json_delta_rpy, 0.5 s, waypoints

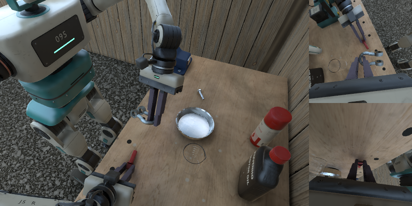R 488 -209 22, -11 70 -71, -99 -15 0, 19. L 525 -73 152, 3 -44 -90, -97 20 -13, 16. Camera 677 -383 641, -28 59 -76, 91 42 -1

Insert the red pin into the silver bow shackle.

{"right": {"position": {"x": -58.9, "y": 44.7, "z": 180.8}, "rotation": {"roll": -19.3, "pitch": -21.2, "yaw": -14.5}, "grip": 0.00}, "left": {"position": {"x": -0.4, "y": 0.2, "z": 1.0}, "rotation": {"roll": 0.0, "pitch": 0.1, "yaw": 0.0}, "grip": 0.00}}
